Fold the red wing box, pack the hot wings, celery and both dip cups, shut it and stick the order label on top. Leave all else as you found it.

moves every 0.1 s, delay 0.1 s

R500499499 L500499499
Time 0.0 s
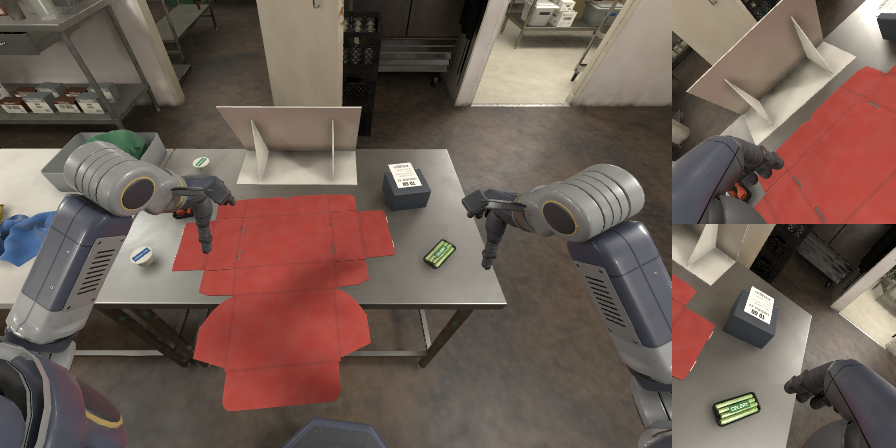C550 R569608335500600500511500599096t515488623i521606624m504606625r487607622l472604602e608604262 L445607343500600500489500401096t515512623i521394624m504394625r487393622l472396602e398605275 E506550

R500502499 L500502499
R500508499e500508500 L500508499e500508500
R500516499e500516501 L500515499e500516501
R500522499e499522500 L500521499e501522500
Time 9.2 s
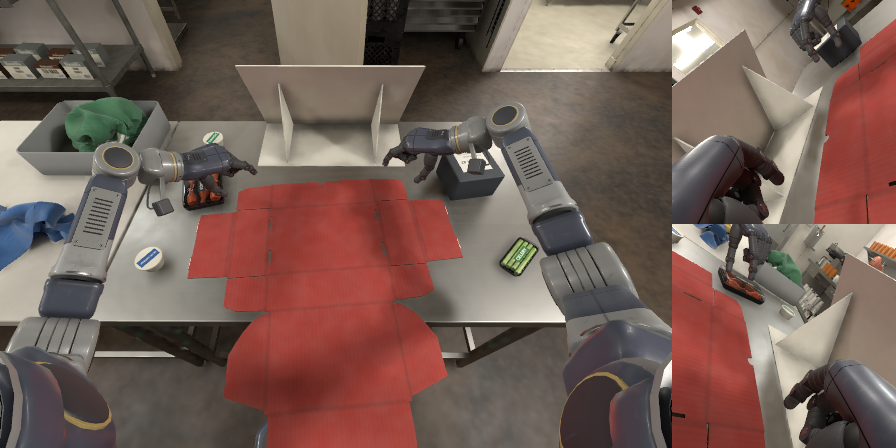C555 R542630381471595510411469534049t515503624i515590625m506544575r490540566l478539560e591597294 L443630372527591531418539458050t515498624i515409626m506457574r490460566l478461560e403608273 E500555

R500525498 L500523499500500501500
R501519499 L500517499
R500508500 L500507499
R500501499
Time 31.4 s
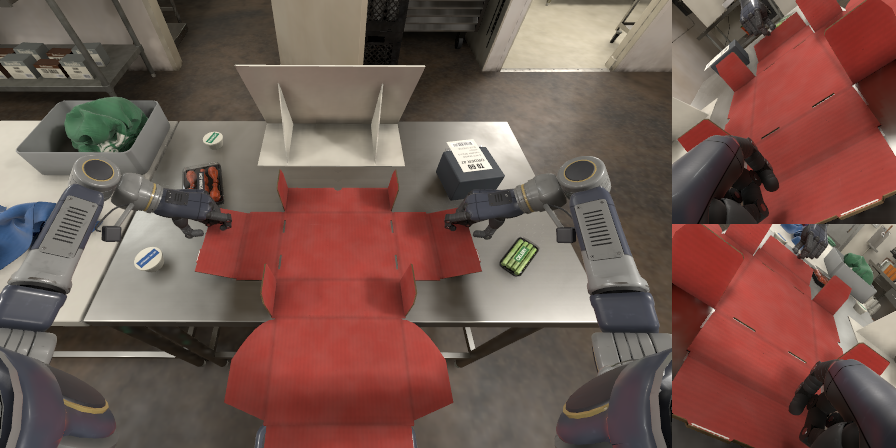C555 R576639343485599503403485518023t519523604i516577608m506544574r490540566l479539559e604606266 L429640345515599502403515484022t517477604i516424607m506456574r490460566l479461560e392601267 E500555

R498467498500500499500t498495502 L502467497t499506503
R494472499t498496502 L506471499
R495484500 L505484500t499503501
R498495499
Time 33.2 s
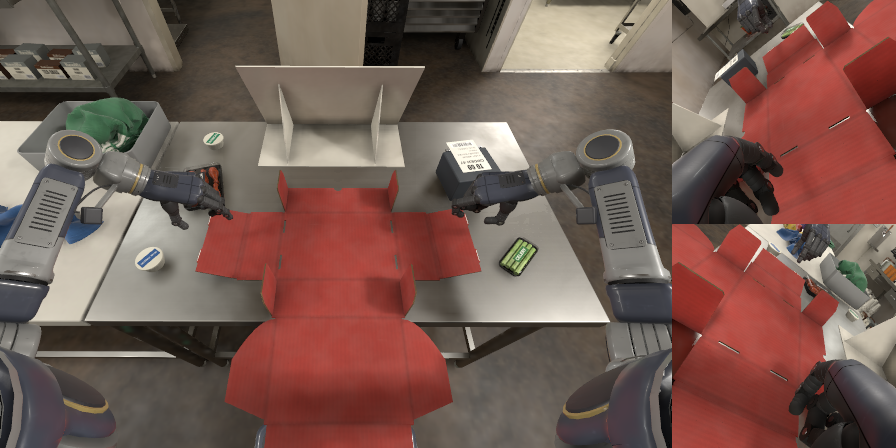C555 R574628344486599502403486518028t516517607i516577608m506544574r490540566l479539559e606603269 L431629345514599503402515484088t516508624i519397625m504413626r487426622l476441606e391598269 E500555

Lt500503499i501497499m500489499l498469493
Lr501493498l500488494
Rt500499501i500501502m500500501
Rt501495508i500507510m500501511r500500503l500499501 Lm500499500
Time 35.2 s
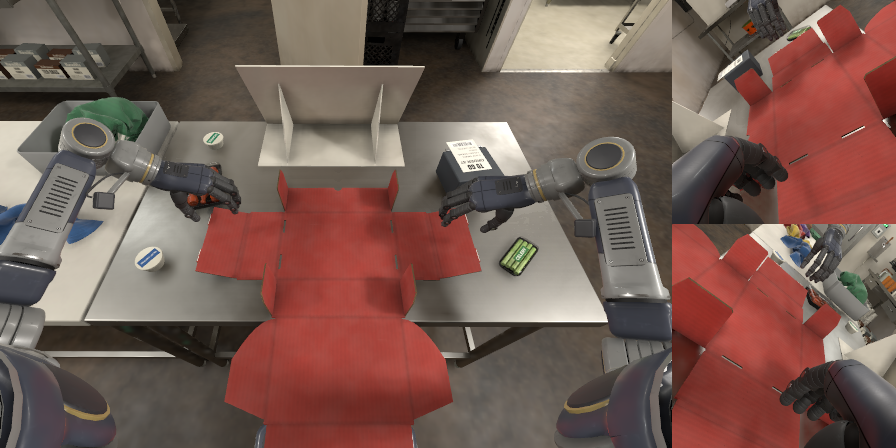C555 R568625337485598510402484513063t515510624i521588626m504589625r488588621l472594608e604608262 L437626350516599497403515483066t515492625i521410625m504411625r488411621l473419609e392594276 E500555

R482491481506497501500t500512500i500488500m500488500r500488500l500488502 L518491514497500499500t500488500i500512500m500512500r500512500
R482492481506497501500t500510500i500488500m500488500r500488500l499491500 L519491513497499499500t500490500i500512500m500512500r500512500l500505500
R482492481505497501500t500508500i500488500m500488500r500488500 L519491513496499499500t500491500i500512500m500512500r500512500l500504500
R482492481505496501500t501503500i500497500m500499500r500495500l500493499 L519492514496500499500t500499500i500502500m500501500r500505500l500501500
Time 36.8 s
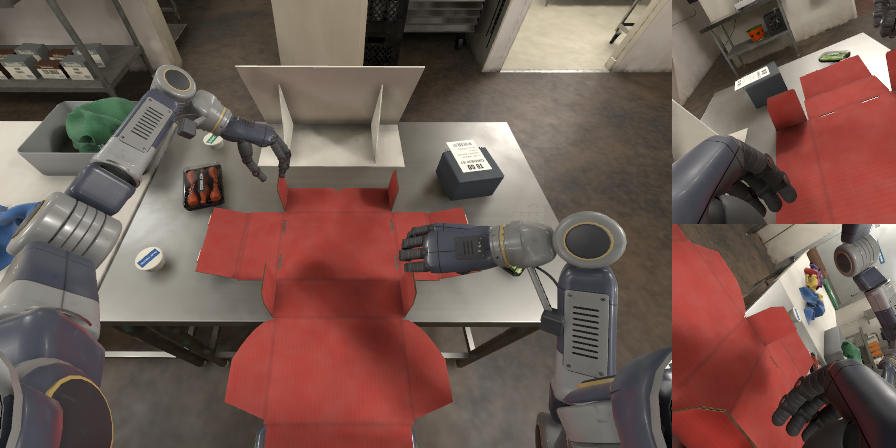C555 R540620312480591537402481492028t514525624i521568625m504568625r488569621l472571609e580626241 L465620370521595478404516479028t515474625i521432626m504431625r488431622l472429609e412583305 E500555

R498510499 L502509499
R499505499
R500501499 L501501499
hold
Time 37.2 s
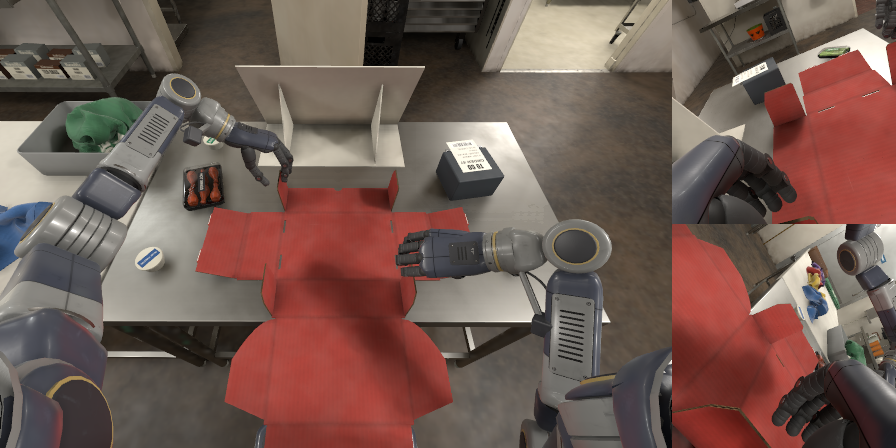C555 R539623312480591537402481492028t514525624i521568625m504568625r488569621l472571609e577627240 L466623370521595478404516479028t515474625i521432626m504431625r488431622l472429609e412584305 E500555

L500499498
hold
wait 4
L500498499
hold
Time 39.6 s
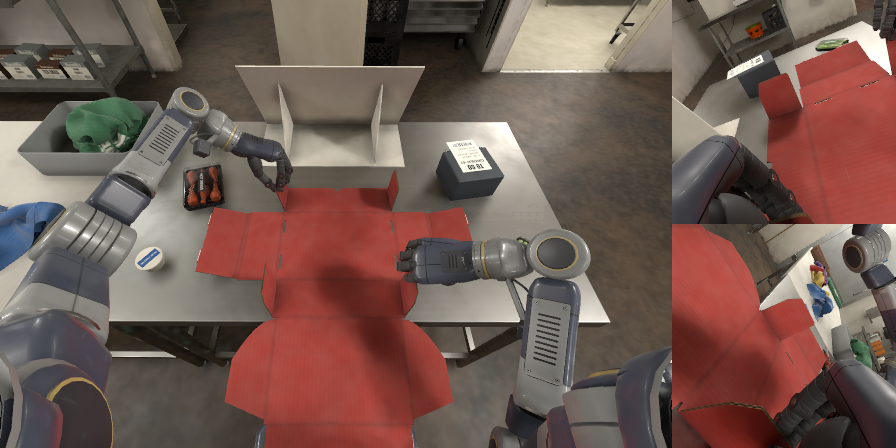C555 R538629313479591537402481492000t515537625i521552626m504552626r488551622l473553609e566630238 L467629370521595479404516479000t514463624i521451625m504447625r487444622l472440609e414587305 E500555

Rt503526488i498485493m501494496 Lt504472488m501506497r501505498
Rt503526487i499484493m501493496 L500501499
Rt503526488i499482492m501492496 Li498513494m500505498l500503499
R500500499
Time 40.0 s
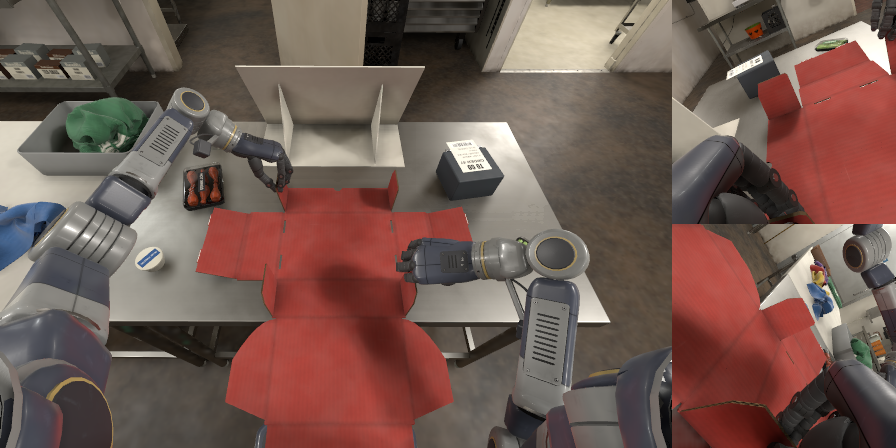C555 R538630313479591537402481492000t516540624i525552626m504552625r488547622l472549610e566630238 L468630370521596479404516479000t515463624i522452625m505447624r488444622l473440609e414587304 E500555

hold
Rr501506500l500505500
Ri498486494
Rl497510502
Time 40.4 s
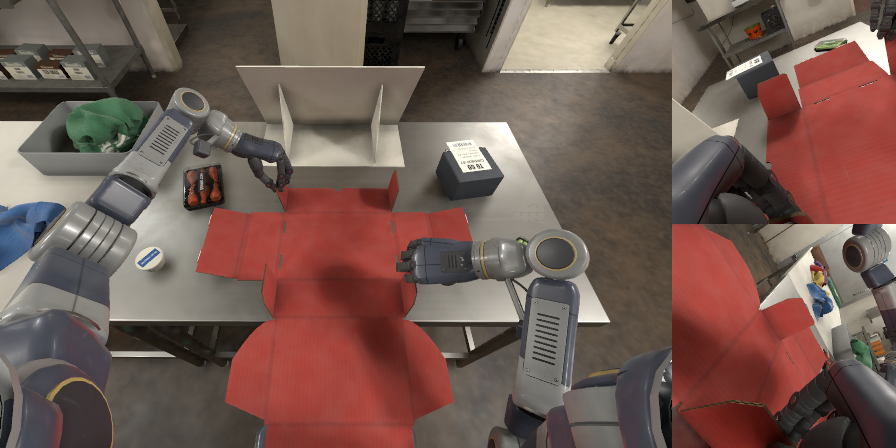C555 R538630313479591537402481492000t516540624i522552626m504552625r488550622l472551609e566630238 L468630370521595479403516480000t514462624i520451625m504447624r488444622l472440609e414587305 E500555

Rr501506500l498510502
Rr500506500l498510502
Rl499511501
Ri497487495r500506500l499511500
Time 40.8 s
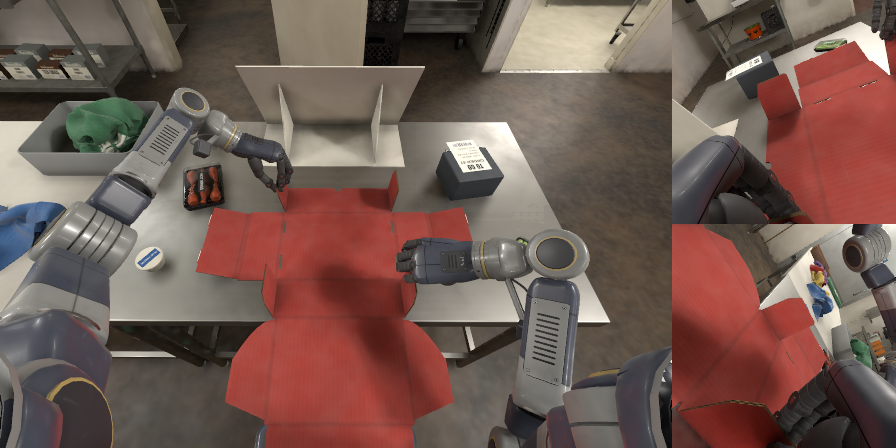C555 R538630313479591537402481492000t516540624i523552626m504552625r489557622l470563612e566630238 L468630370521595479403516480000t514462624i520451625m504447624r488444622l472440609e414587305 E500555

Rr500507500l500511500
Rr500507500l500511499
hold
hold
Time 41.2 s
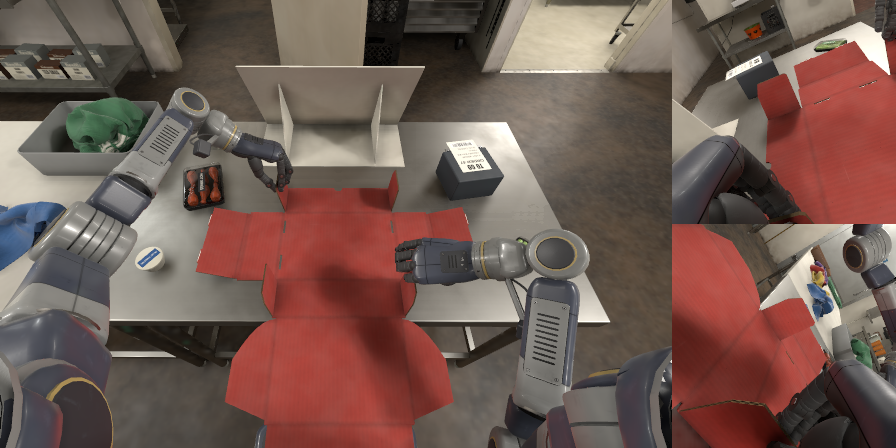C555 R538630313479591537402481492000t515541623i521553626m504553625r489565622l469577612e566630238 L468630370521595479403516480000t514462624i520451625m504447624r488444622l472440609e414587305 E500555

R500502500 L500502499i500514493m500504498l501503499
R500503500
R500503500 L500502496504499500500e490503492
L500501492509499500500e482510483
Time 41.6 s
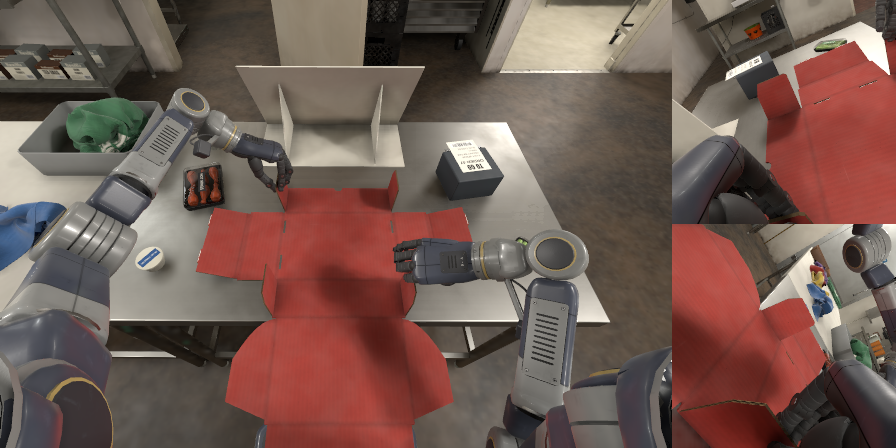C555 R538630313479591537402481492000t515541623i521553626m504553625r489566622l469580611e565630238 L467630370521596481404517480000t513462624i518451624m504447624r488444622l472440609e413587304 E500555

L500501488513499500500
L501502485516499500500
L502502483518499500500
L502503483519500500500
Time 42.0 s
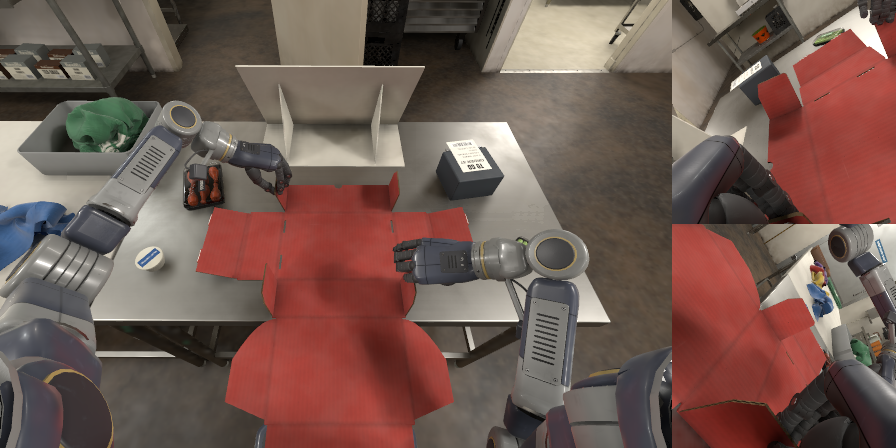C555 R538630313479591537402481492000t515541623i521553626m504553625r489566622l469580611e566630238 L468629365521598505404521484000t513462624i518451624m504447624r488444622l472440609e404595292 E500555

L502505483519500500500t507472488i501515493m500503499l502502500
L503506483518499500500e494524463
L503507483518500500500e498524463
L502509483516500500500t506473488i497513494l501504499e503524464
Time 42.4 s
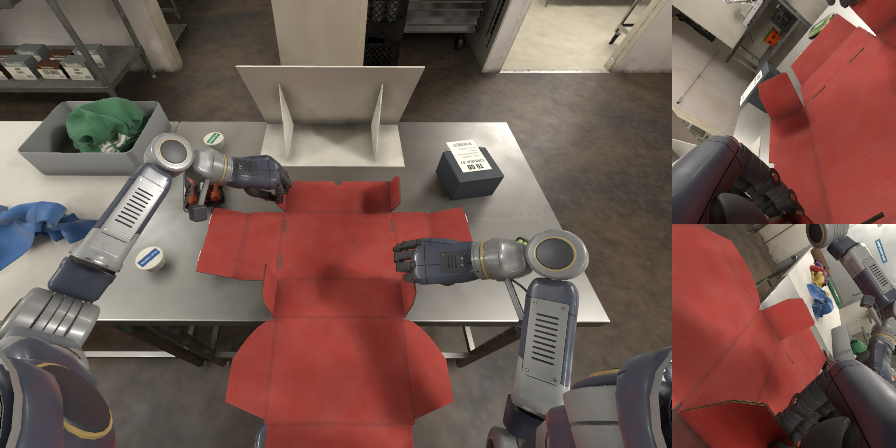C555 R538630313479591537402481492000t515541623i521553626m504553625r489566622l469580611e565630238 L468630361521593529404525489000t513462624i523451625m504447625r488443622l473439610e401603280 E500555

L503510484505500499500
L503512485493500499500i495511495
L503515485486500500500
L502518485484500500500t510473488i495512494
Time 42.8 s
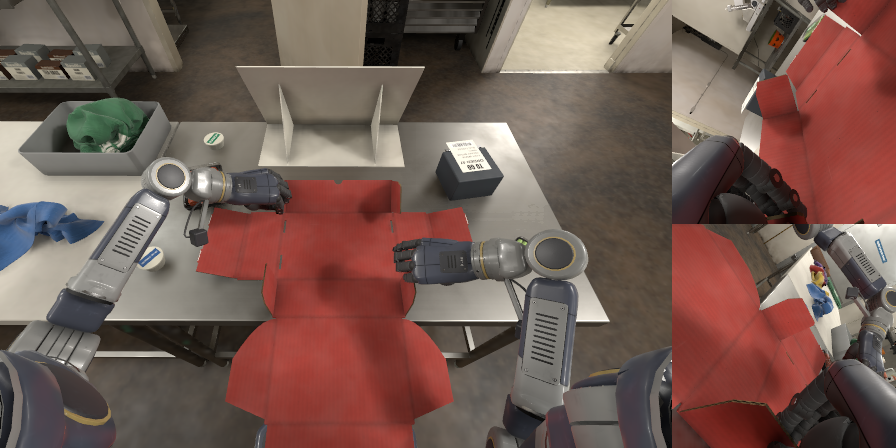C555 R538630313479591537402481492000t515541623i521553626m504553625r489566622l469580611e565630239 L468632354521593531404525490000t509460623i520450625m504446625r488443622l474439609e402609272 E500555

L501519487484500500500t513474489i500516493l499504499
L500520488486500500500
L499520490493499500500t514475489i500517492l497504499
L499519491500499500500
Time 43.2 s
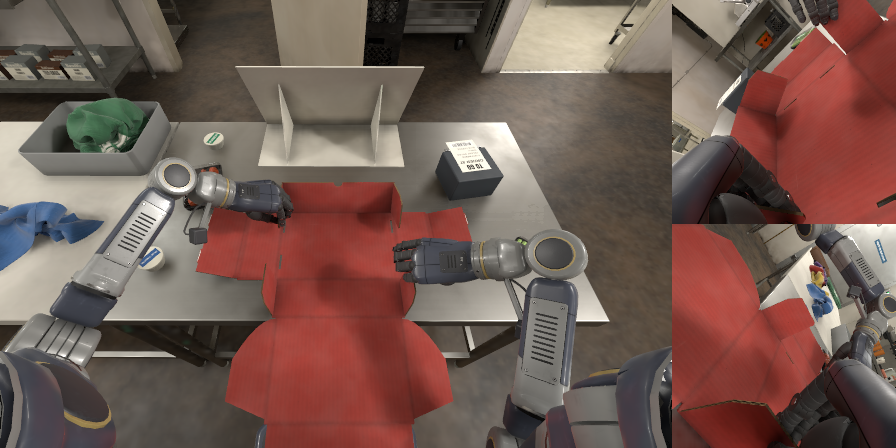C555 R538630313479590537402481492000t515541623i521553626m504553625r489566622l469580611e565630239 L469638349521596516404523487000t509460623i519449626m504446625r488443622l474438609e402608273 E500555

L498517493503499500500t514475489l496504499e503509485
L499516495502499500500
L499511497501499500500
Lt514475488i498516492
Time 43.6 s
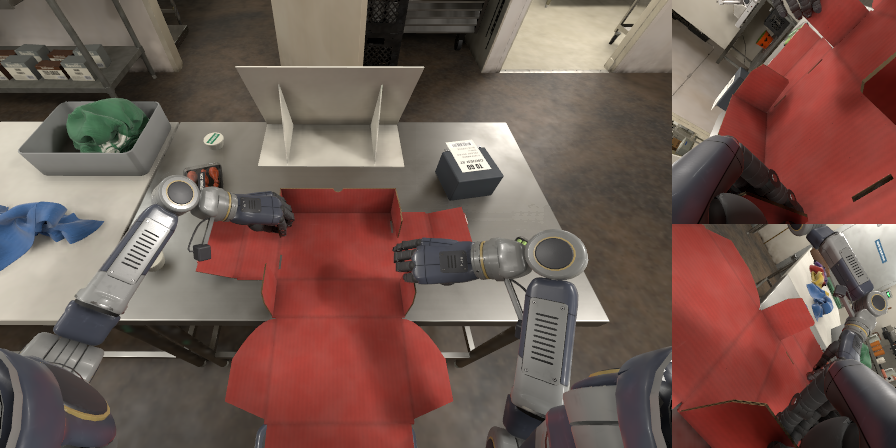C555 R538630313479590537402481492000t515541623i521553626m504553625r489566622l469580611e565630239 L469643347521595522404524489000t511460623i522450625m504446625r488443622l473438609e403612268 E500555

L498505499
hold
R500503501499500500500
R500502503495500500500 L498505499t515475489i499518492l497504500
R501500506490500500500 L498506499
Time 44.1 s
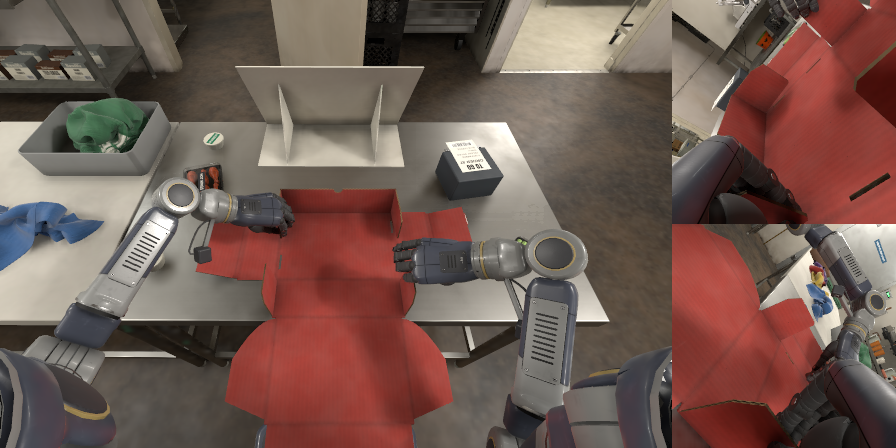C555 R538630313479591537402480492000t515541623i521553626m504553625r489566622l469580611e566630239 L469643347521595523404524489000t511459623i520449625m504446625r488443622l473438609e403612267 E500555

R501500511486500500500 L498507499499499500500
R499500514483500500500 L499507499i498519491l497505499
R498500515481500499500 L499506499
R498501516481501500500 L499506498499499499500i498520490l499504499
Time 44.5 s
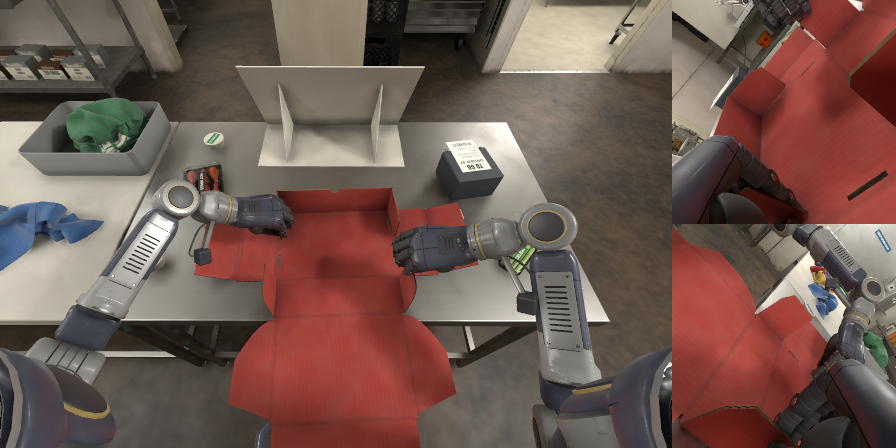C555 R538630316479596518402479496000t515541623i521553626m504553625r489566622l469580611e585624248 L469644347521595523404524489000t513459623i521448626m504446625r488444622l471441609e403613266 E500555

R499503516481501500500
R499504515481501500500 Lt513476489i497521490l501503500
R498505515481501500500 L500503499499500500500
R498507515482500499500 Li498523489l502502500
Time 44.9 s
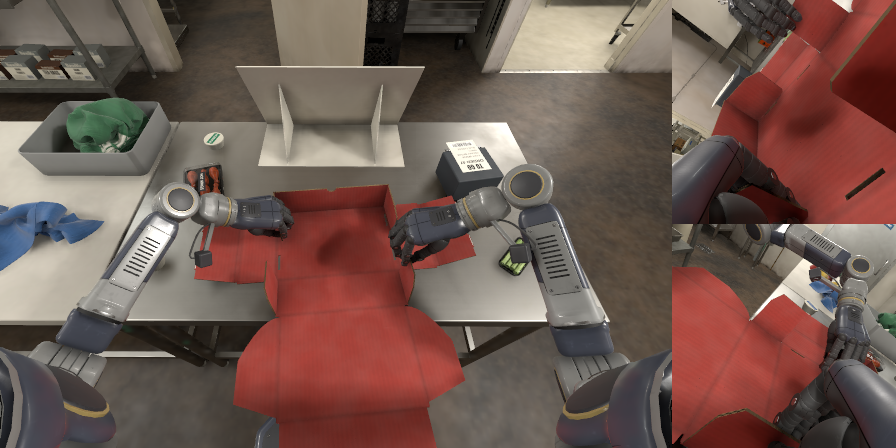C555 R537630323479597486402479503000t515542623i521553626m504555626r489566622l469580611e595614268 L469644347521595524404524488000t515459623i521447626m504446625r488446621l470444609e404613265 E500555

R499511516487500499500e503488524
R499515516493501500500e500492516
R499519516
R499523514499501499500t502518492i499487496r500509501l503508498 L502503499
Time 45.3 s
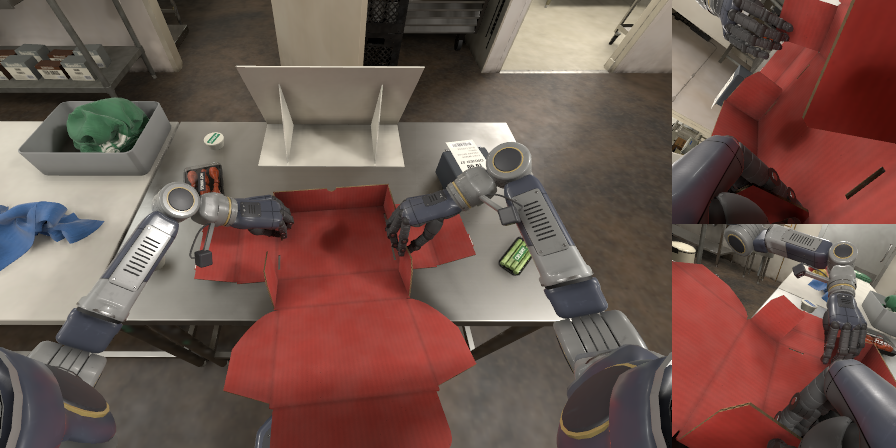C555 R537630328478593471402479506000t516543622i521554627m504556626r489566622l469580611e596610276 L468644347521595524404524488000t515459623i522447626m504446625r488446621l471444609e404613265 E500555

R500525511
R500527508r499509501l503507498 L502503498t511477489r500502499l502502499
R499526505498501499500r499508500l502504499 L502503498
R498524502496501499500r499508499
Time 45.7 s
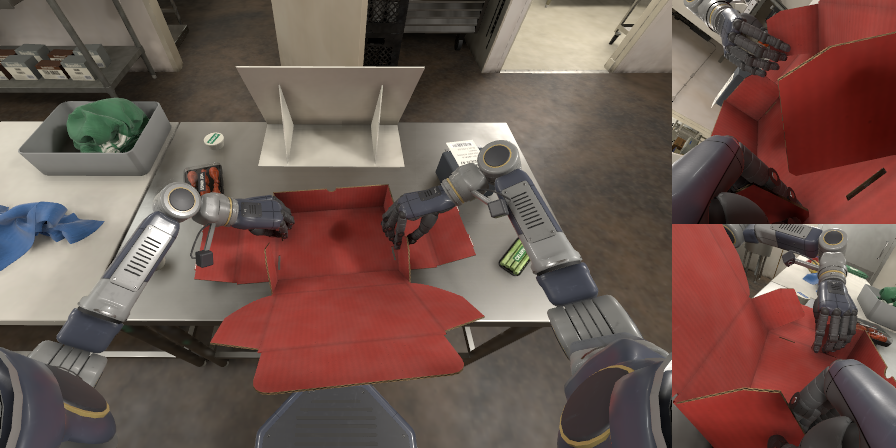C555 R537636335478593470403479508000t517545621i521557627m504557627r488575623l472588609e594608280 L469645347521595524404524488000t515459623i522447626m504447625r488446621l472444609e404613265 E500555

R498523500494500499500t500512495i499491497r500508499
R498519499492500500500
R499512499494500500500
R499509497r500504500l500502499
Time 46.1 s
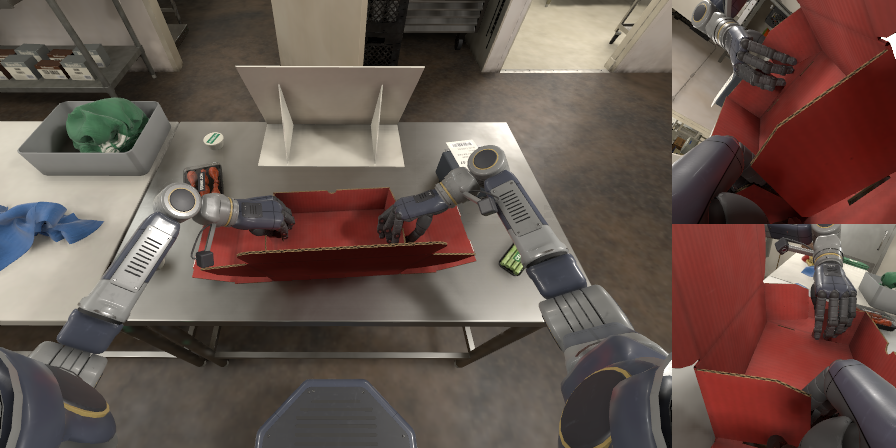C555 R537641336478590462403480510000t517545621i521557627m504556627r488584622l473590609e592608283 L469645346521595524404524488000t515459623i522447626m504447625r488446621l473445609e404613264 E500555

R499507496499500499500l500502500 Lt510477490i497524488r500501500l501500500
Rl500501500
Rl501497501
Rl501499500 L501502499
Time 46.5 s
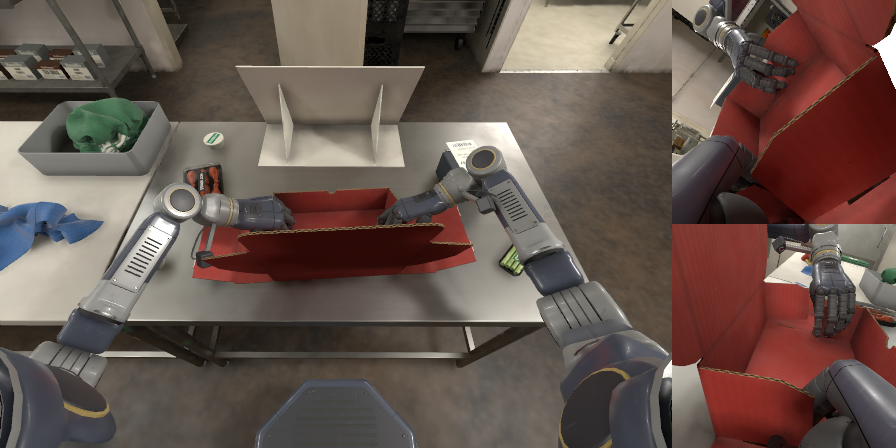C555 R537642336478589460402481511000t517545621i521557627m504556627r488587622l473591608e592608284 L469645346521595524404524488000t515459623i521447626m504447625r488446621l473444609e404613264 E500555

R499506496l500501500
R499503496503499500500 L500502499
R499501496506499500500 L498502499
R498502494507499499500l499503499 L495502498
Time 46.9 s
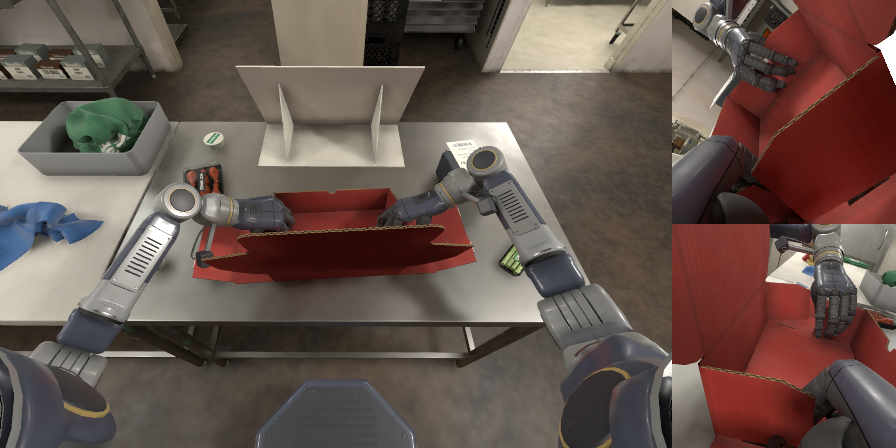C555 R537642336478590463402480509000t517545621i521557627m504556627r488587622l473592608e592608283 L469645346521595524404524488000t515459623i521447626m504447625r488446621l473444609e404613264 E500555

R497505492507500499500 L494502498
R496507490505500500500 L495501499
R497508492504500500500
R497508494
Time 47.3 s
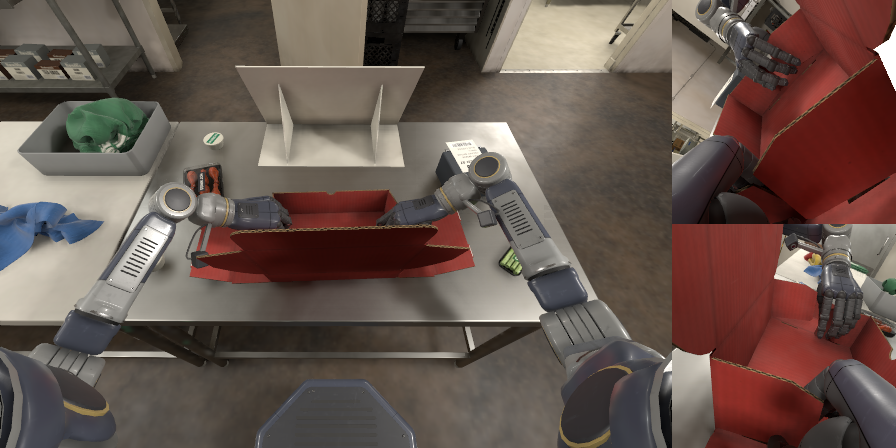C555 R536643334478593472402479508000t517545621i521557627m504556627r488587622l472594607e592612277 L467644346521595523404524488000t515459624i521448626m504446625r487445622l473442609e404613264 E500555

R498508494
hold
hold
Lt509477490i498524488r500503499l500502499
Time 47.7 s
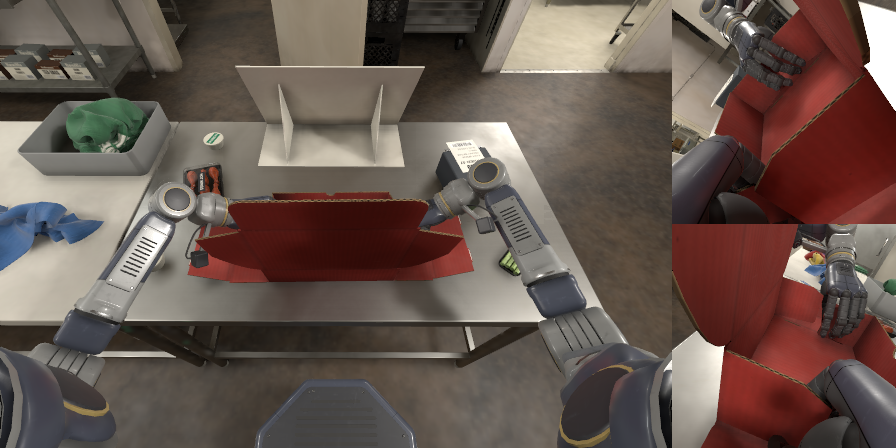C555 R535644333478594472402479508000t517545621i521557627m504556627r488587622l472594607e592612276 L467644346521595523404524488000t515459624i521448626m504446625r487445622l473443609e403613264 E500555

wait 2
R498506498499499499500 L500501500t505488496i499513495m500502499r500501500l500501500
R498508499498498499500 L500499499500500499500t501500500i501500500m500501500r501500500l501500500
R498509498497498500500e500497506 L500498499t500501500i500498500m500498500r500498500l500498500
R498509498497499499500 L500496499t501502500i500496500m500497500r500497500l500497500
